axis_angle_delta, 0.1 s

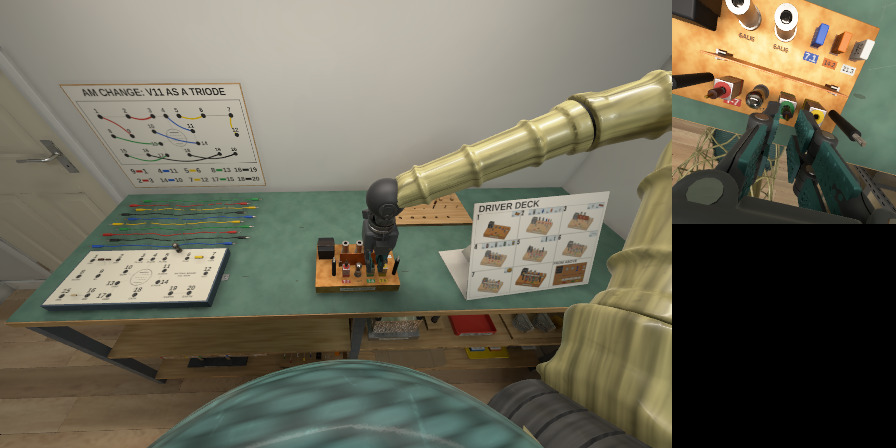R 501 -198 130, 0 0 -100, -16 -99 0, 19. Base. Camera 131 -16 680, 69 -13 -71, -19 -98 0

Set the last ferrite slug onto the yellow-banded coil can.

position: 1.4 -1.8 3.4; gripper: 2.2
base: 0.0 0.0 0.0
